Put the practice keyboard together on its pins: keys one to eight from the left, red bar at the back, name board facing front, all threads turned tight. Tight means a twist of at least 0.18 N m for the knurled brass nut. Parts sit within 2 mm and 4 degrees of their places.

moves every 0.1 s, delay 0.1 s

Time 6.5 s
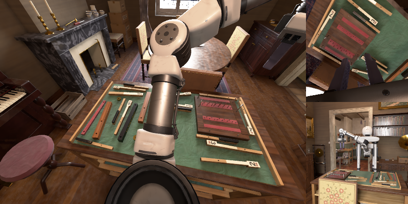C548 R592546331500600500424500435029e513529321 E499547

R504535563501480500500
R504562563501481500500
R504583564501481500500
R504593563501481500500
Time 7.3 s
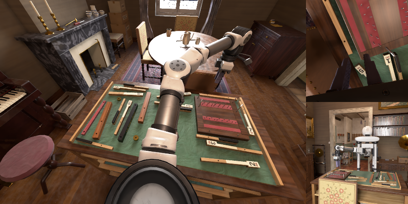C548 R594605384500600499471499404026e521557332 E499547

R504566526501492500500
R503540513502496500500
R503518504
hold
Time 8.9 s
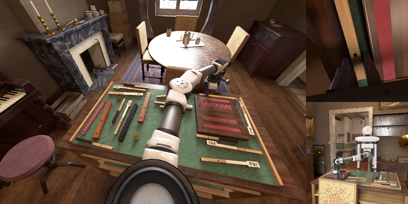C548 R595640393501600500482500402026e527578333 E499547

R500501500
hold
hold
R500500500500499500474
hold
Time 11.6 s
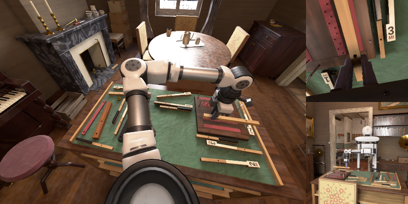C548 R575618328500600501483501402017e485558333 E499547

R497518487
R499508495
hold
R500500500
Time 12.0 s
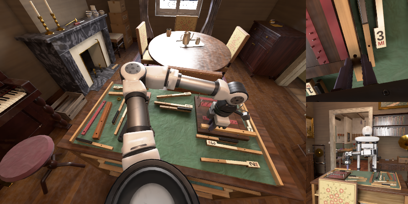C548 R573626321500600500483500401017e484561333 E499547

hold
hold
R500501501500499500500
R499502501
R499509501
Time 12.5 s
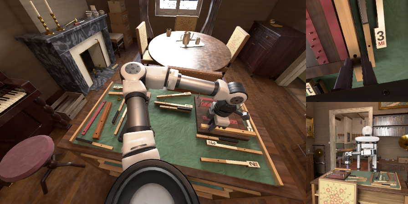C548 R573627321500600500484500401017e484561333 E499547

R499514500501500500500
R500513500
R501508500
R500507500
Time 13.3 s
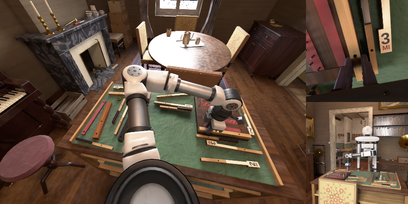C548 R573634321500600501484501401017e484564334 E499547

hold
R500501500500500500510
R500501500500500500506
hold
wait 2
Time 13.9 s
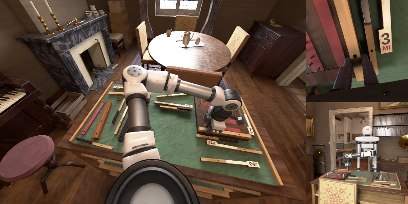C548 R573635321500600501484501401026e484565334 E499547

hold
hold
hold
R500494500
R498488502500500500496
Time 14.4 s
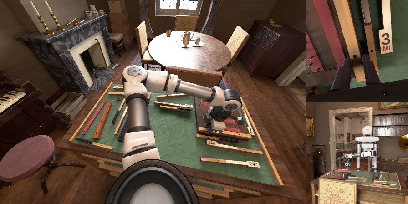C548 R573635321500600501484501401023e484565334 E499547

R494482509
R488480518
R479487532
R472495543
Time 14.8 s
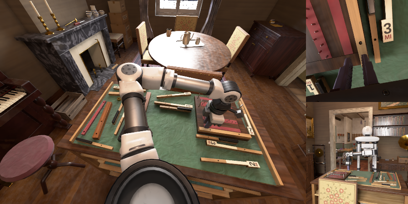C548 R569627327500600501483501401019e481562333 E499547

R466500551e467508491
R464501554500501500500
R464501554
R464500552
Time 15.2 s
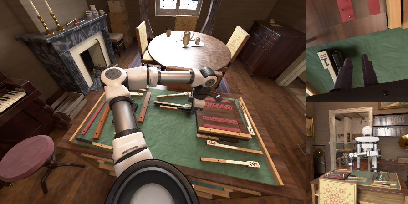C548 R555627349501600501483501401019e468564329 E499547

R469500546500500500500
R475500537
R484500524
R492500512
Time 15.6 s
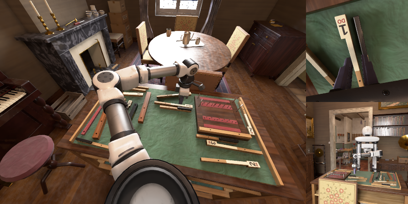C548 R542627367501600500483500401019e461565326 E499547

R498500504
R500500501
hold
hold
R500506500
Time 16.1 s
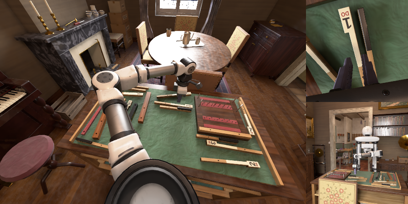C548 R541627368501600500483501402019e461566326 E499547

R500513501
R500520501
R500522500
R500521499500501500500
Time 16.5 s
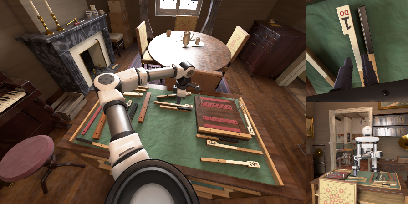C548 R541633369501600500483501401019e461568327 E499547

R500517500
R500512500
R500507500
hold
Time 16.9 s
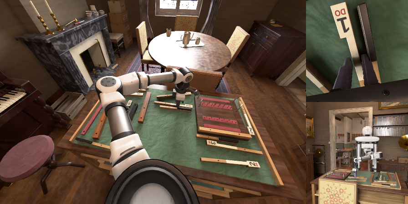C548 R541639369501600500482501402019e461572327 E499547

hold
hold
R500500500500500500481
hold
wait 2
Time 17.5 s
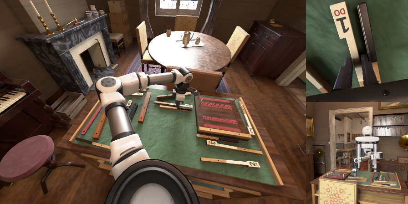C548 R541640369501600500482501402013e461572327 E499547

hold
hold
R500496500
R500489500
R501475500500501500500
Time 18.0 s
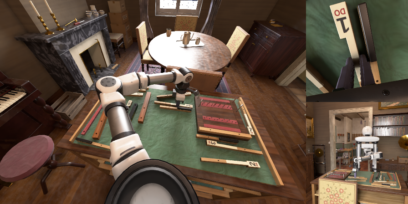C548 R541638369501600500482501402012e461572327 E499547

R503456498500504500500
R508447496500510500500
R514451492499517500500
R520466489499525501500
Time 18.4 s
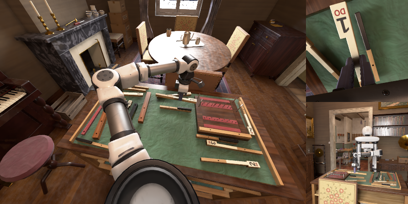C548 R544620367501600501472501404012e462564327 E499547

R525483487500531501500
R528495484500534500500
R529500483500535500500
R529500484500535500500
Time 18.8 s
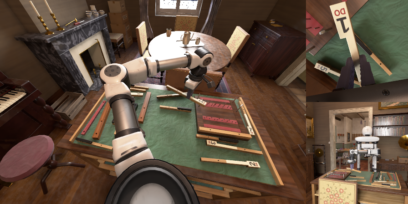C548 R554614361500600500432500427012e469560329 E499547

R529500484500535500500
R528500484500535499500
R528500484500535499500
R527500484500534500500
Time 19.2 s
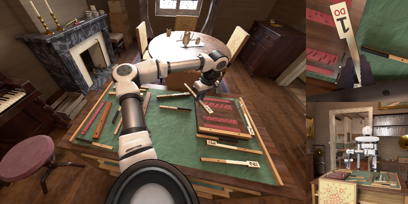C548 R567614354501600500404501471012e478562332 E499547

R525500486500531500500
R519501489500524500500
R513503493500516500500
R507511496500509500500
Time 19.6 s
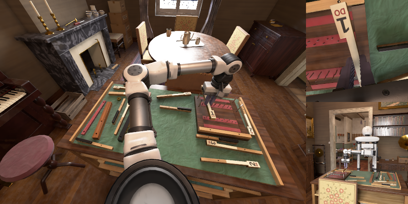C548 R576614349500600500401500511012e486563334 E499547

R503524498
R500528499
R500521500
R500512500
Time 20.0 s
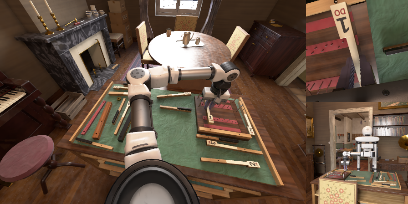C548 R577623348500600500401500517012e488568335 E499547

hold
hold
hold
R499501500
R499502500
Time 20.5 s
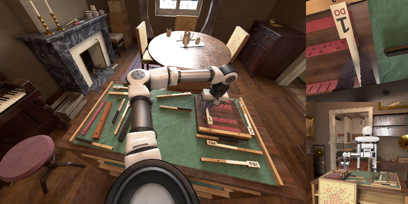C548 R577625348500600500401500516012e488569335 E499547

R499504499500501500500
R500505499
R500508500
R500510500
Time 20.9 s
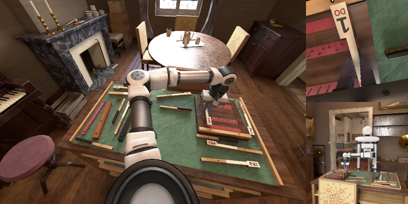C548 R577627348500600500402500517012e487570335 E499547

R500512500e500511501
R500512500e500511501
R500510500e498505500
R500507500e500501500
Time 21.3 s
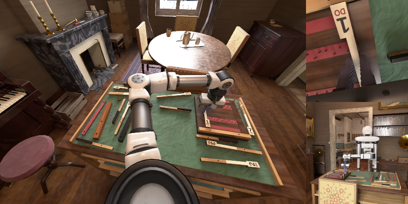C548 R577633348500600500401500517012e487574335 E499547

Re500502500
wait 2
R500500500500500500510
R500500500500500500505
hold
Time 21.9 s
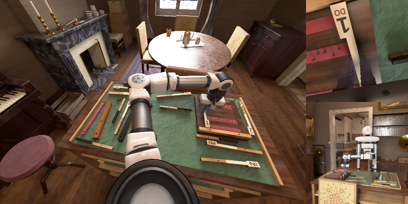C548 R577633348500600500402500517012e487574336 E499547

hold
hold
hold
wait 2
R500495500
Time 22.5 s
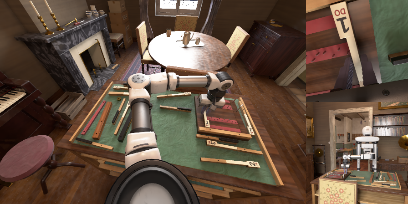C548 R577633348500600500402500517017e487574336 E499547

R500489500500499500504
R501485497500497500500
R502485492500494500500
R505490482500487500500
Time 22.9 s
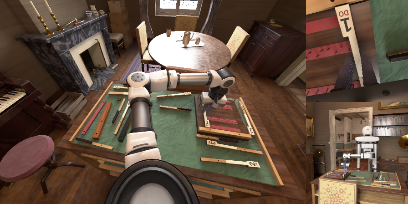C548 R577628347501600500401501514018e487572335 E499547

R507496472500480500500
R510499463500473500500
R512500457500468500500
R512500454500466500500
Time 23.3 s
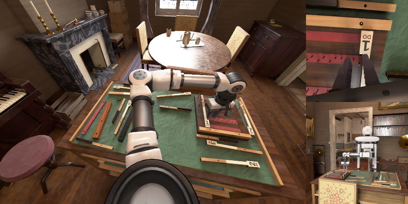C548 R581627334501600500402501482021e490570335 E499547

R512500454500466500500
R512500454500466500500
R513500454499465500500
R513500454499465500500
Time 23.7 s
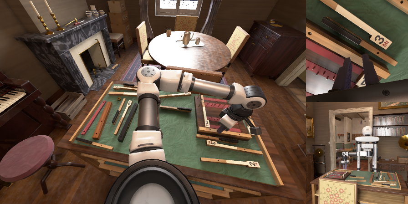C548 R586627314500600501423501437021e497566336 E499547

R512500454500465499500
R512500454500466499500
R512499456500467500500
R510500463500472500500
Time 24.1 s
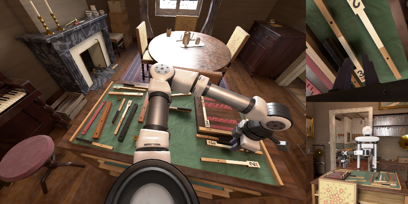C548 R592627295501600501463501407021e509562335 E499547

R508500472500478500500
R505500483499486500500
R502500491499493500500
R501500496
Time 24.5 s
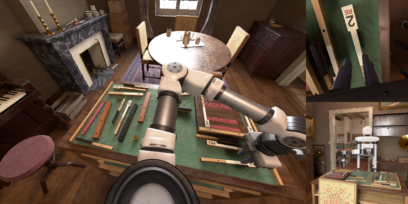C548 R595627284500600501490501400021e519560333 E499547

R500500499500499500500
hold
hold
R500506500
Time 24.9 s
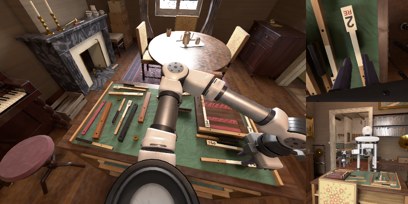C548 R595627283500600501492501400021e520559333 E499547

R500513500
R500520500
R500522500
R500521499
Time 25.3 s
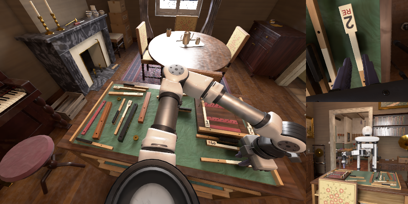C548 R595633284500600501492501400021e520562333 E499547

R500517499
R500511500
R500507500
hold
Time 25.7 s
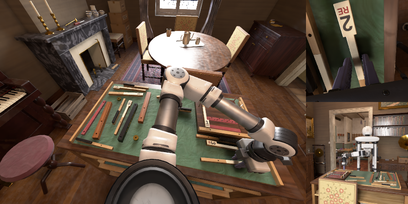C548 R595639283500600501492501400021e521565333 E499547

hold
hold
R500500500500500500479
hold
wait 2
